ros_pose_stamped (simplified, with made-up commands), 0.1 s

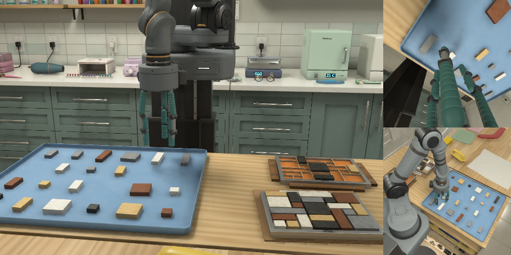R 378 12 74, 0 0 -100, 100 -6 0, 64. Base. Camera 1324 215 406, -95 -12 -30, -12 99 0
pose: {position: {x: 0.3779, y: 0.0115, z: 0.0741}, orientation: {x: -0.728, y: -0.685, z: -0.003, w: 0.000}}
gripper: {position: 0.0641}
base: {forward: 0.0000, left: 0.0000, turn_left: 0.000}

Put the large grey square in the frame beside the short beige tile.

pose: {position: {x: 0.3755, y: -0.0412, z: 0.0701}, orientation: {x: -0.731, y: -0.683, z: -0.001, w: -0.003}}
base: {forward: 0.0000, left: 0.0001, turn_left: 0.000}
